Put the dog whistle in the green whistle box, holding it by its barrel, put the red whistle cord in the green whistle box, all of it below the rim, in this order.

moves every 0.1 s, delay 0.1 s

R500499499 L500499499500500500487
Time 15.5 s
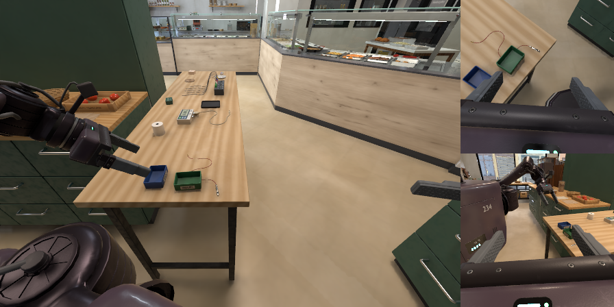C538 R557543277404507527527489596110e617570181 L446565334560573532555491417110e384549248

L510505507500496501500
L527514520499489501474
L538519528498485502500
L540520530498484502464
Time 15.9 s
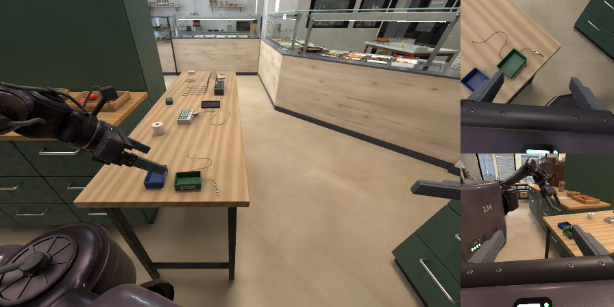C538 R557543277404507527527489596110e617570182 L456570342554575538566491426093e383549258

L539520529499484502500
R499500498 L539520528499484502481e504487563
L537519526499483502500e510490570
L534518523499483502492e519496573
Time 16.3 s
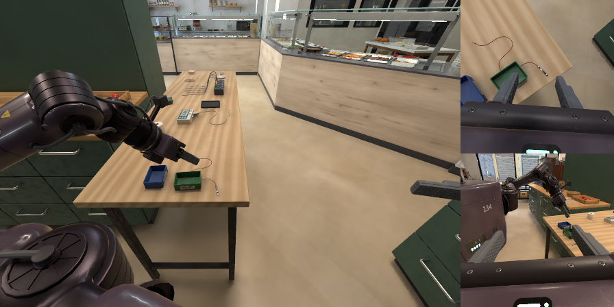C538 R557543277404507527527489596110e617570181 L473579355541578548582491444060e384544284

L526517515499483502500e525502566
L517515505499482503491e525503555
L509511499499485502500e522499538
R499499497 L504506497500491501500e515496521
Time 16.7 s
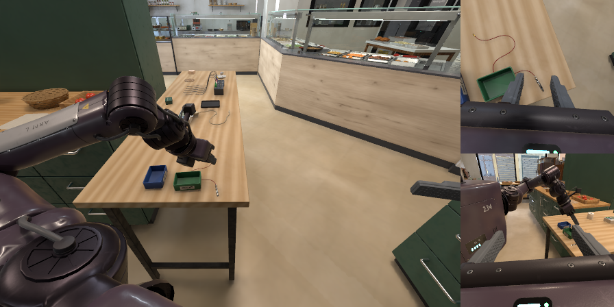C538 R556543277404507527527489596110e616570181 L482586359526580554594493466043e394544307

L501503497500494501500e508492511
L500503497500495501500e507489508
L501504497499495501500e507488508
L501503498499495500500e508489507
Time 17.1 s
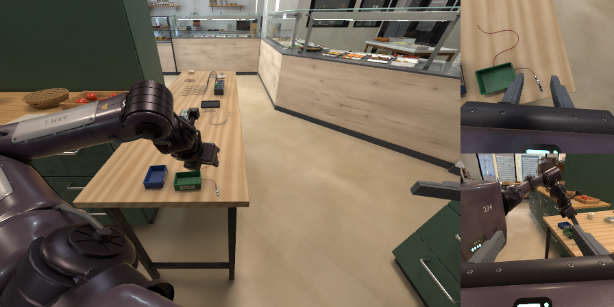C538 R556543276404507527527489596110e617570181 L483588358520581556596494474043e397539310

L501503498499495500500
L501504497500494501492
L502508496499490502500e521445500
L505510494498487502490e535431500
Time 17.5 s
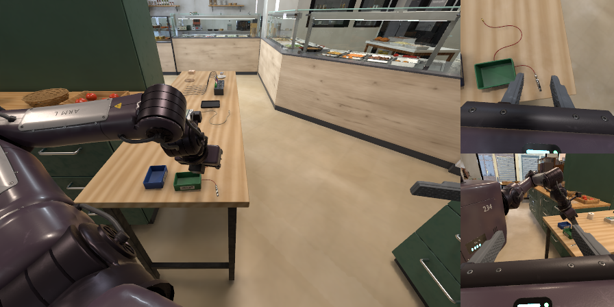C538 R556543276404507527526489596110e617570181 L483590357512582557599495486043e403526312

L507515492498485502500e548440506
L507520492498483502500
L507523493498482502500
L506523493498483502500
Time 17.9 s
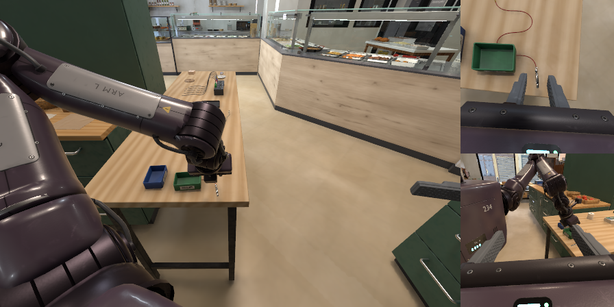C538 R556543276404507527527489596110e616570181 L487599355495583555599499511033e426504317

L503516494498489501500
L500505496499495500500
L498500498
hold
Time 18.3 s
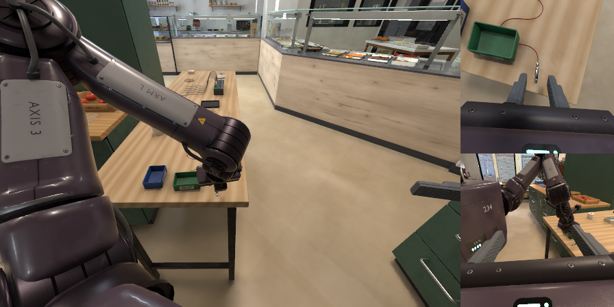C538 R556543276404507527526489596110e616570181 L488603353488584553598500522033e436502319

hold
hold
L498510505500501500497
L497520510
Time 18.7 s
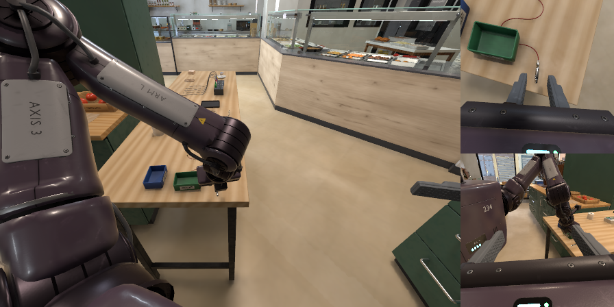C538 R556543276404507527527489596110e616570181 L487605354488584553598500521033e436503320

L497524511500501500500
L497523511501502499500e501518514
L497520508501502499494e499518513
L498517505e503512509
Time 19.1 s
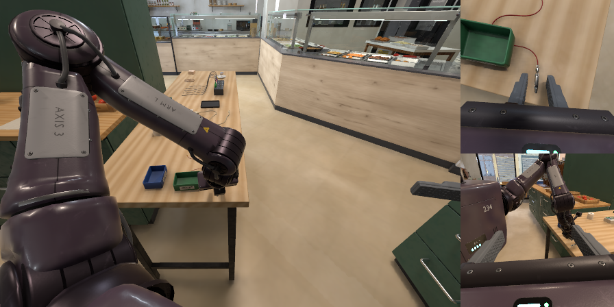C538 R556543276404507527527489596110e616570180 L486615359490584554598500519024e437510325

L499513503500500500500
L499509501
L499504500
hold
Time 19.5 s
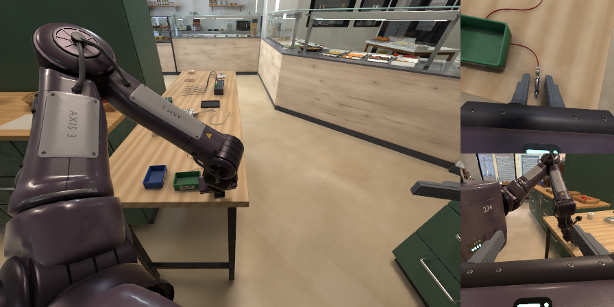C538 R556543276404507527527489596110e616570181 L486619360489584554598500519024e439512327

hold
L499501499500500500493
hold
hold
hold
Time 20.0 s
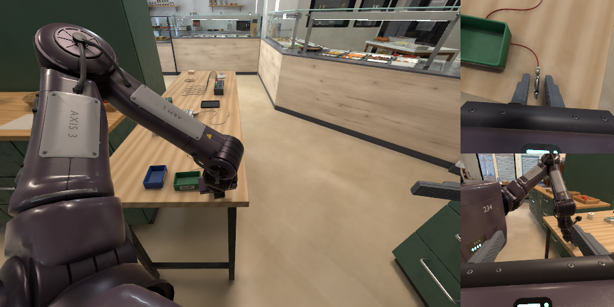C538 R556543276404507527527489596110e616570181 L486619360490583554598500519024e439512327

hold
L499501499500500500493
hold
L498501499499500500496
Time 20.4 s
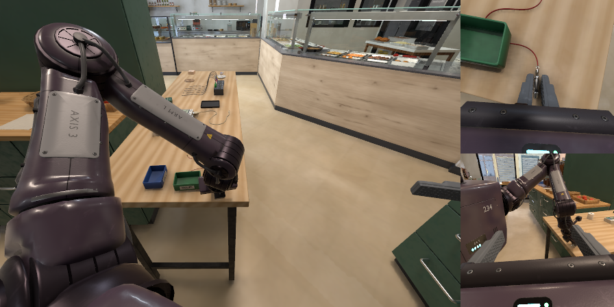C538 R556543276404507527527489596110e616570181 L487619360489583554598500519011e439511328

hold
L498501499500500500497
hold
hold
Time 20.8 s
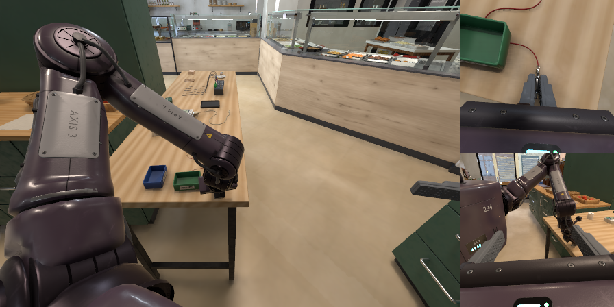C538 R556543276404507527527489596110e616570181 L487619360490584554598500519007e439511327

hold
hold
L496491507499505500500
L494482516499510500500
L494482522500513500500
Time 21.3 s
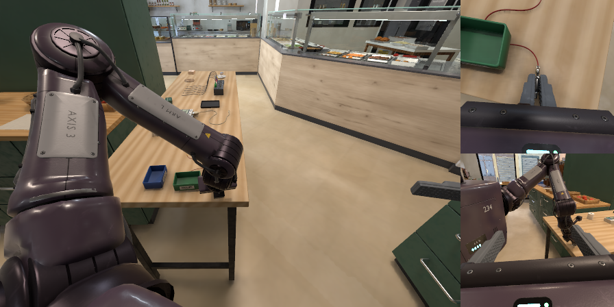C538 R556543276404507527527489596110e616570181 L485616362492584554599500514007e431512325

L494487524501515500500
L494491527501516500500
L494494528500517500500
L493495528500517500500
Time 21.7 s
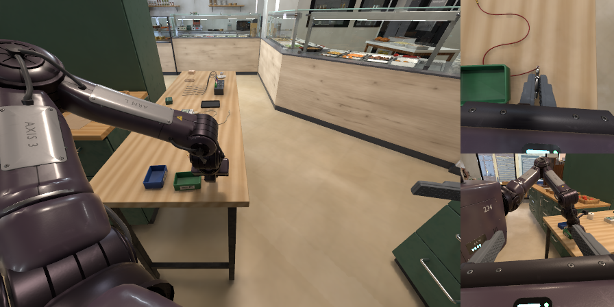C538 R556543276404507527527489596110e616570181 L484612374505584554600500491007e415519319

L493494528501517500500
L493494527501517500500
L493494525500516500500
L496496515500510500500
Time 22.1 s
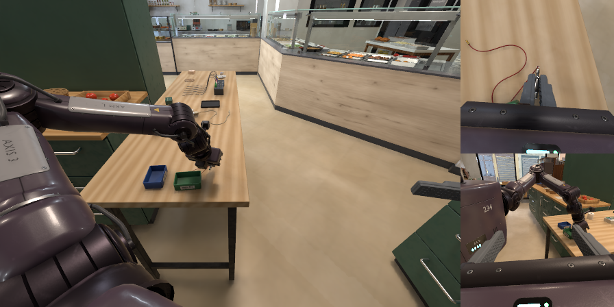C538 R556543276404507527527489596110e617570181 L481610386518584551594500466007e406526315

hold
hold
L499498498501500500500
hold
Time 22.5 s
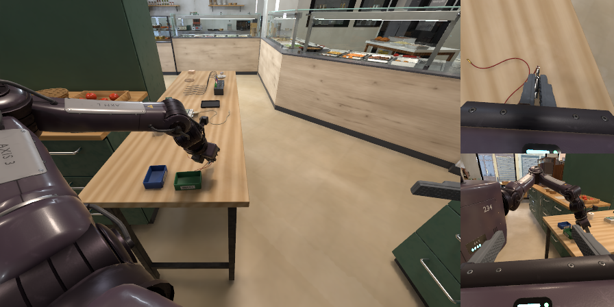C538 R556543276404507527527489596110e616570181 L480609389521584550592500461007e406526315

hold
hold
hold
L499499498
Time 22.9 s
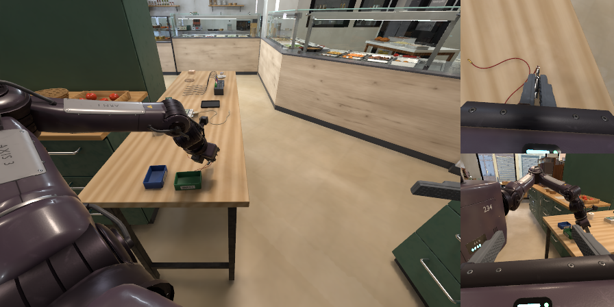C538 R556543276404507527527489596110e617570181 L480609389521584551592500461007e406526315

L499498497
hold
hold
hold
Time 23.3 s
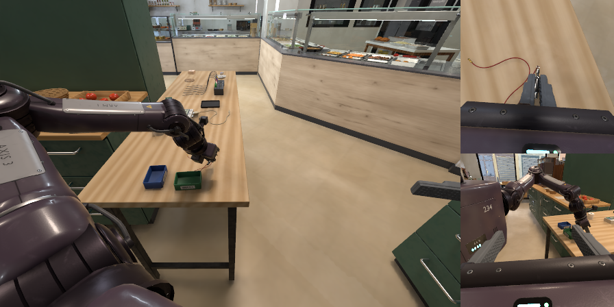C538 R556543276404507527527489596110e617570181 L480609389521584551592500461007e406526315

L493496492500507500500e495492490
L487493485500513500500e489485478
L484490482500516500500
L484492482500516500500
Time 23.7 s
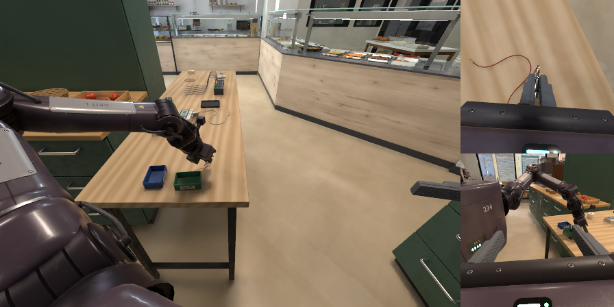C538 R556543276404507527526489596110e617570180 L476607385528584547586500449007e402520306

L484493483500515500500
L484494483500515500500
L484495483500516499500
L484498483499516499500
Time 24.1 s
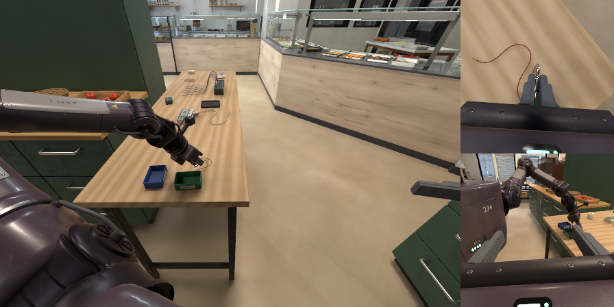C538 R556543276404507527527489596110e617570181 L469604378538584540572501430007e399513295

L484500483500515500500
L484501483500515500500
L484501482500516500500
L485500484500514500500
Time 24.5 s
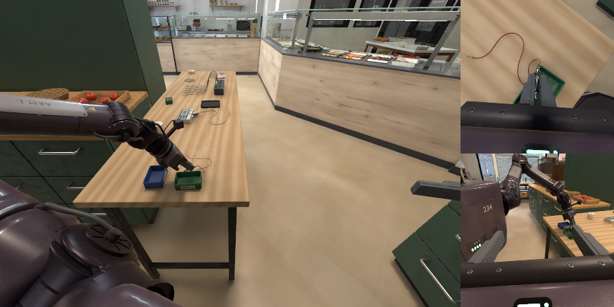C538 R556543276404507527526489596110e617570181 L462605371547584529553500415007e399510288

L491500489500509500500
hold
hold
hold
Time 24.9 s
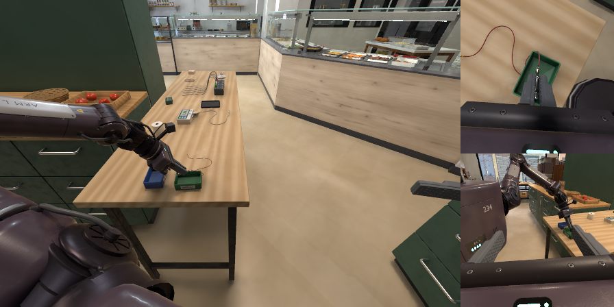C538 R556543277404507527527489596110e617570181 L459605367550583524543500410007e399509287

L499499499
hold
L502502500
L505508503
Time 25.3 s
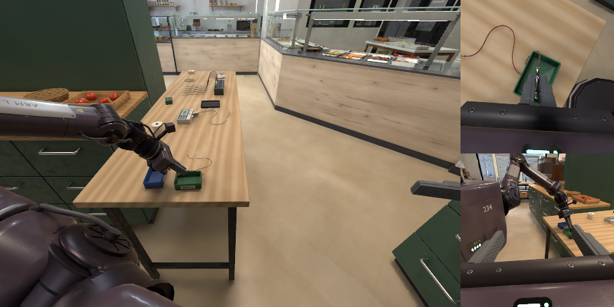C538 R556543277404507527527489596110e617570181 L459605367550584524543500410007e399509287

L506513503
L504516502
L502517500
L500516499
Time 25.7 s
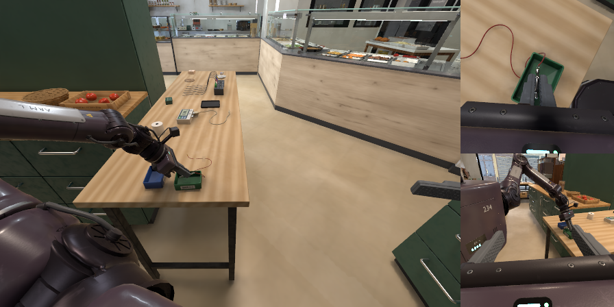C538 R556543277404507527527489596110e617570181 L461612369550584524543500410007e398513293

L500514499500500500500
L500512498
L500508499500500500506
hold
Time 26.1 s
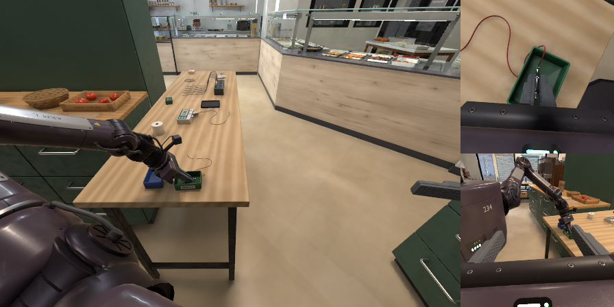C538 R556543276404507527527489596110e617570181 L461618369550584523543500410007e398515295

hold
hold
hold
hold
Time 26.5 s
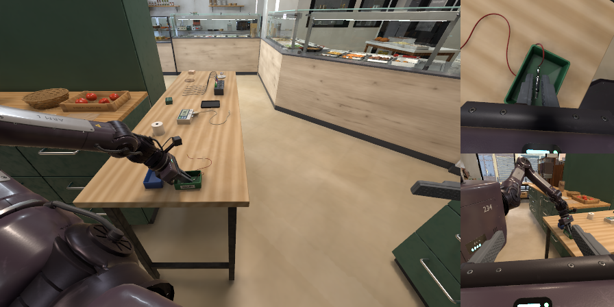C538 R556543277404507527527489596110e617570181 L461618369550584523543500410013e398515296

hold
hold
hold
hold
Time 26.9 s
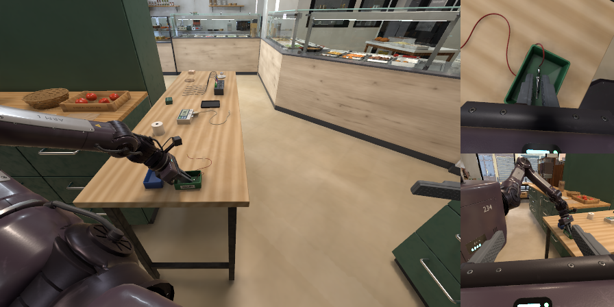C538 R556543277404507527527489596110e617570181 L461618369550584523543500410013e398515296

hold
hold
L500486499
L499473499
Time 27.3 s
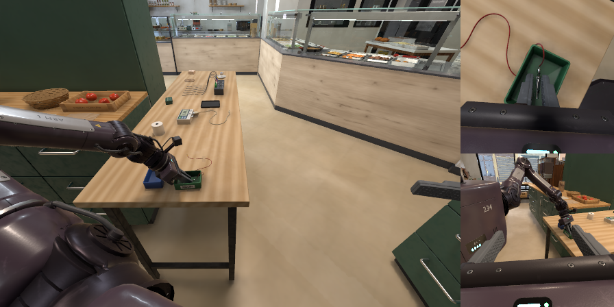C538 R556543276404507527527489596110e617570181 L461616368550584523543499410013e398514294

L499469501501499500500
L500472503500497500505
L498479508500492500500
L496485515501487499509
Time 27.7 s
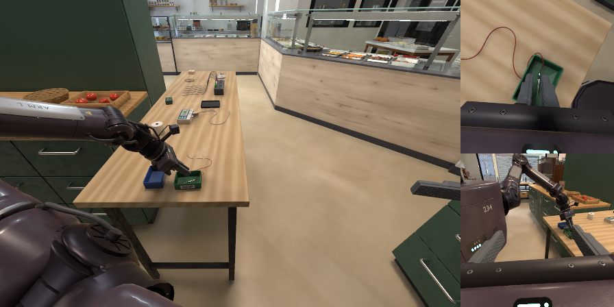C538 R556543276404507527526489596110e617570181 L461605370549584525547500412013e399510289

L495490518501485499500
L495491520502484499507
L495492520502483500500
L494492520501482500504
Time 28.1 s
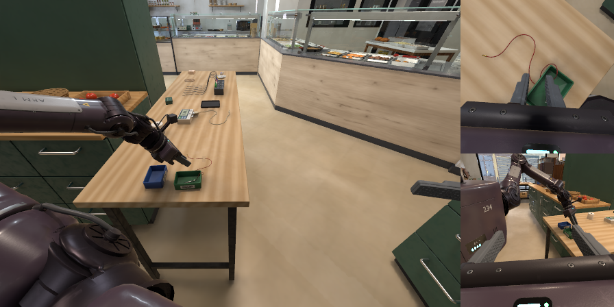C538 R556543277404507527527489596110e617570181 L459601379542582538566501425025e398511290

L494493519501483499500
L494495519502483499500
L494498519502483500500
L493501519501483500500
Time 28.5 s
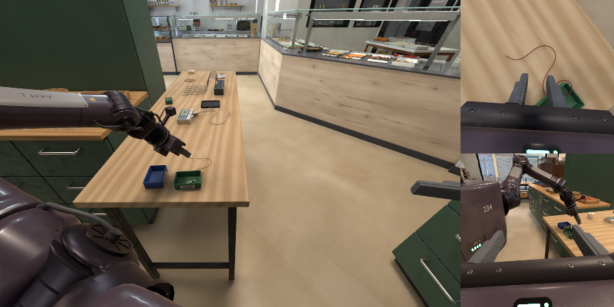C538 R556543276404507527527489596110e617570181 L456599389530581550585501448029e399513294

L494504519501483499500
L494504519502482499500
L493504518502482500500
L493504518502483500500
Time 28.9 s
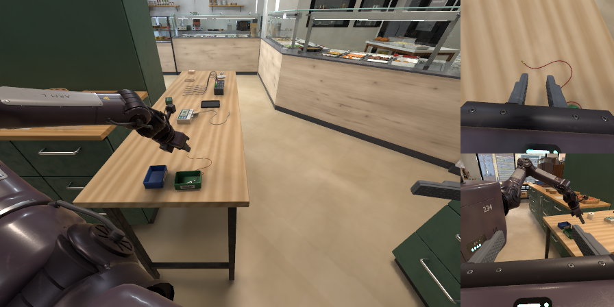C538 R556543276404507527527489596110e617570181 L453600397518580557595501469029e400517301

L494505518501483499500
L494504517501484499500
L495502510501490500500
hold
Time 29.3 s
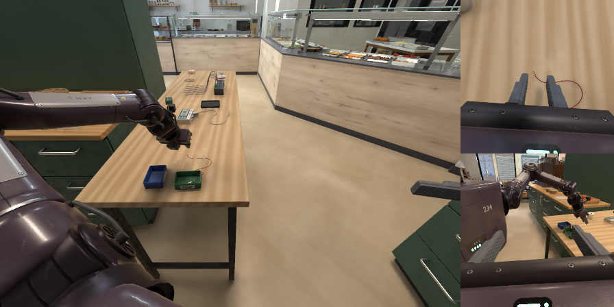C538 R556543276404507527527489596110e617570180 L451603405504579561600500493029e402524308

hold
hold
hold
hold
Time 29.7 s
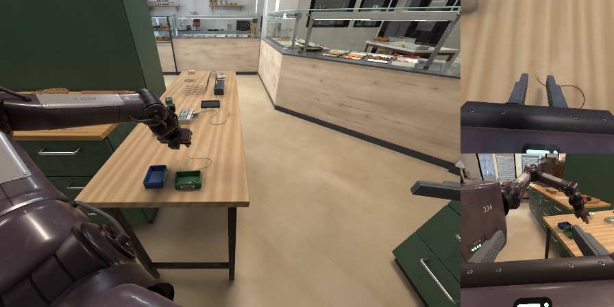C538 R556543276404507527527489596110e617570181 L451603405504579561600500494029e402524309

hold
hold
L500499498
hold
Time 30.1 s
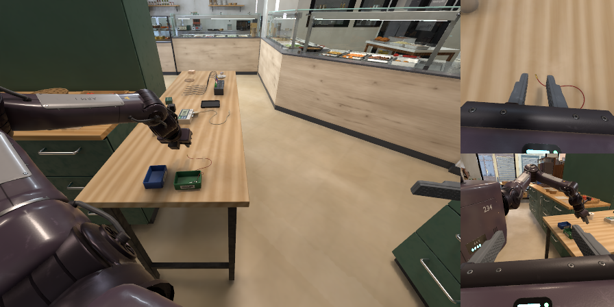C538 R556543276404507527527489596110e617570181 L451603405504579561600500494029e402524308

hold
hold
hold
hold
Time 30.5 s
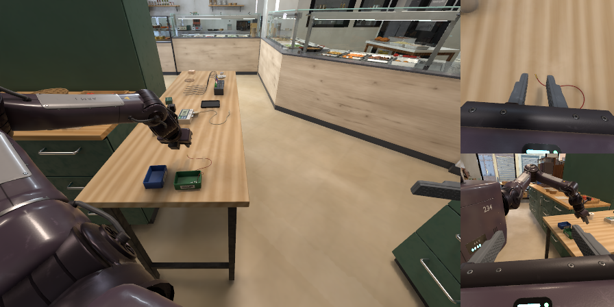C538 R556543276404507527527489596110e617570181 L451603405504579561600500494029e402524309

hold
hold
hold
hold
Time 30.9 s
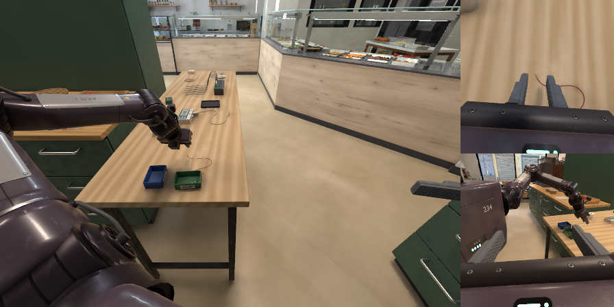C538 R556543276404507527527489596110e617570181 L451603405504579561600500494029e402524309

hold
hold
hold
hold
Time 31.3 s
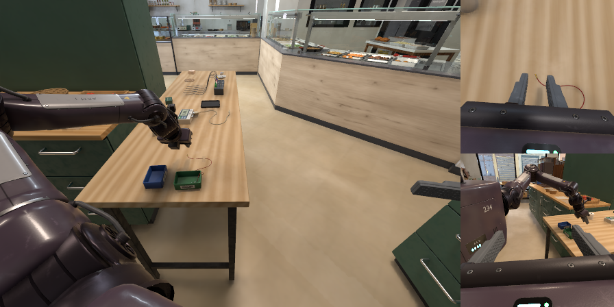C538 R556543276404507527527489596110e617570181 L451603405504579561600500494029e402524309

hold
hold
hold
hold
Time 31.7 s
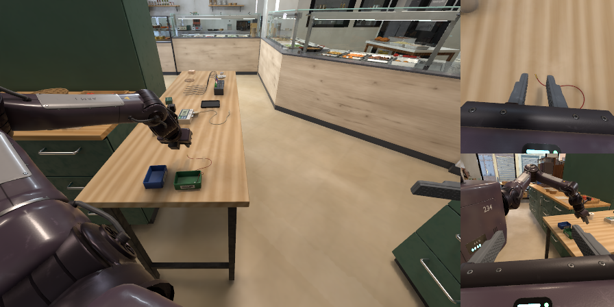C538 R556543276404507527527489596110e617570181 L451603405504579561600500494029e402524309

hold
hold
hold
hold
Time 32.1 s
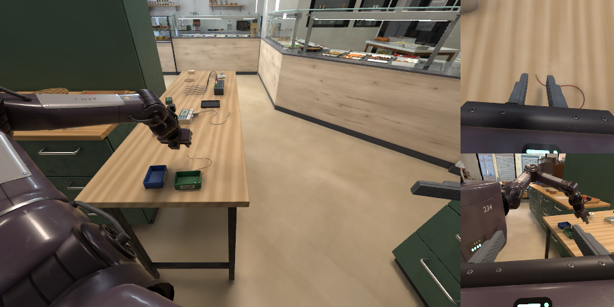C538 R556543276404507527527489596110e617570181 L451603405504579561600500494029e402524309

hold
hold
hold
hold
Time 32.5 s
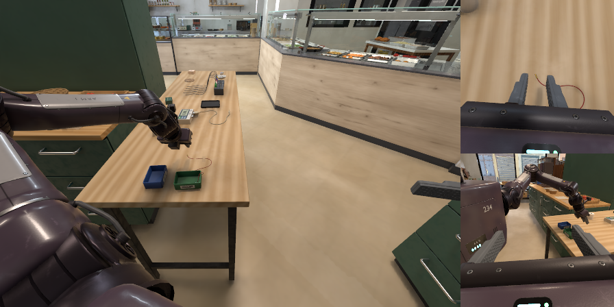C538 R556543276404507527527489596110e617570181 L451603405504579561600500494029e402524309

L500509504500500500497
L500520509
L500525511
L500523510501500500500
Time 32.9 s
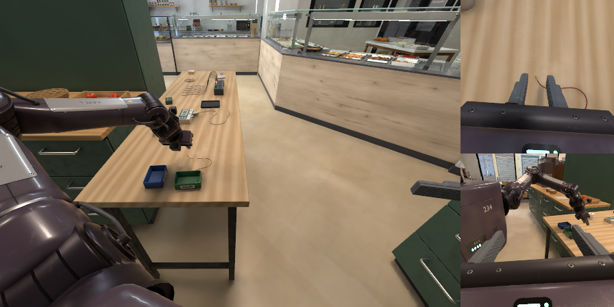C538 R556543276404507527527489596110e617570181 L451609408504579561600500494027e402530313

L500519507501500500496
L500515504
L500511501
L499508500
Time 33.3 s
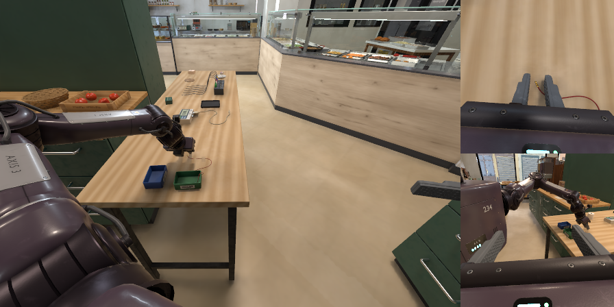C538 R556543276404507527527489596110e617570180 L451618411504579561600500494022e402537315

L500504499
hold
hold
L500501498500500500493
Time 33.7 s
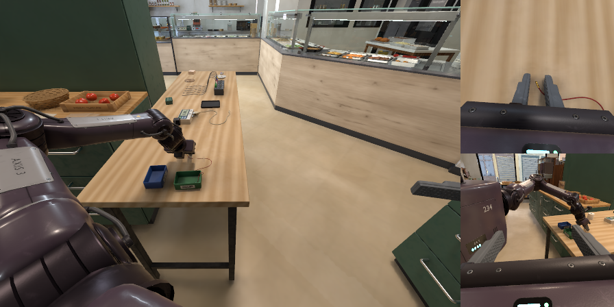C538 R556543276404507527527489596110e617570181 L451619412503578562600500494022e402538316

hold
hold
hold
hold
L498501499500500500494
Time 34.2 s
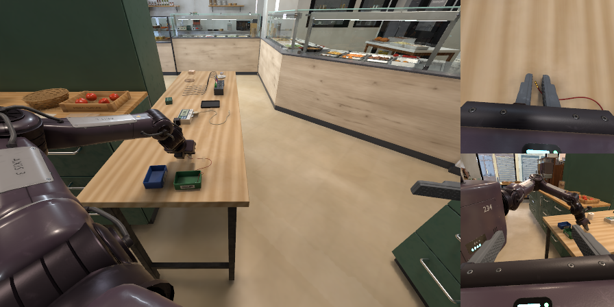C538 R556543276404507527527489596110e617570181 L451619412503578562600500494015e402538316

hold
L499501499500500500497
hold
L499501499500501500497
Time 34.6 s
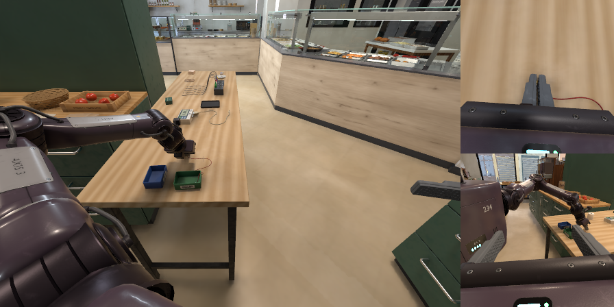C538 R556543277404507527526489596110e617570181 L451619412504578562600500494003e402537316

hold
hold
L499501498499500500504
hold
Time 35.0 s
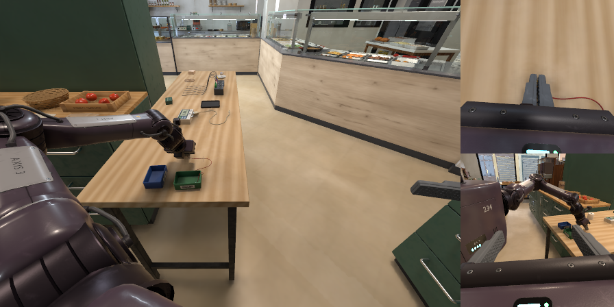C538 R556543276404507527527489596110e617570181 L451619412504579562600500494002e402537316

hold
hold
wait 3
L500484495
L501467490
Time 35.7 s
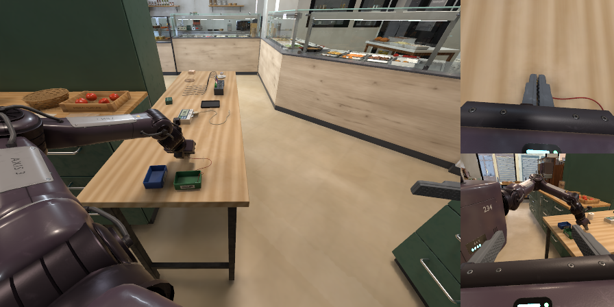C538 R556543276404507527527489596110e617570180 L451617411504579561600500494002e402535315

L503455485
L504453480499500500500
L504452478498500501500
L504452477
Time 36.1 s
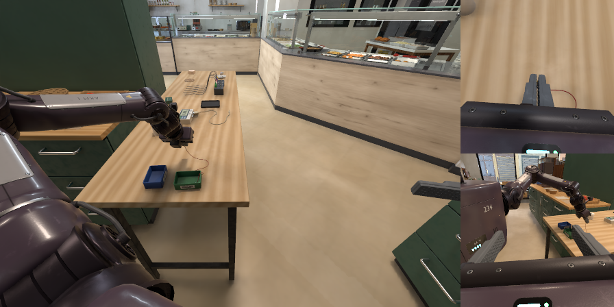C538 R556543276404507527526489596110e617570181 L453597404504579561600500494002e402522308

L505452476498500500500
L505451475
L505451476498499500500
L505451476
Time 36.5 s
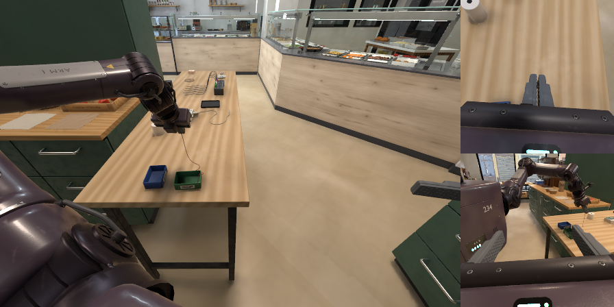C538 R556543276404507527526489596110e617570181 L455576394503581559600500494002e401514299

L506451476498500500500
L506451475
L506451475
L505452476498500500500
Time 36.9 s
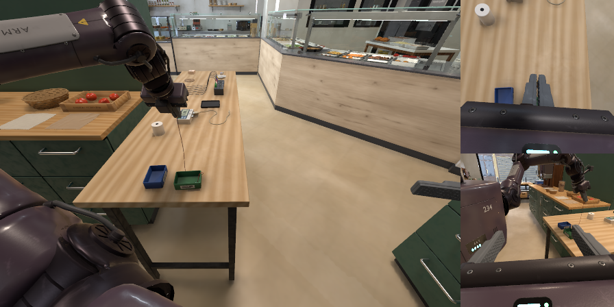C538 R556543276404507527526489596110e617570181 L457555383503582558600500494002e403506291

L505453478
L505455480
L504458483
L504461486499500500500
